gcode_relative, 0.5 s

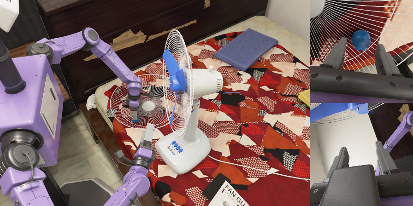R 462 -60 446, 32 93 17, -30 27 -91, 56. L 407 370 59, -10 -11 -99, -18 -97 13, 58. Base. Camera 453 -767 1361, 4 68 -73, 99 -13 -6

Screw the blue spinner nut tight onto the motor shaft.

T2 G91 G1 X-2.7 Y-2.6 Z-22.4
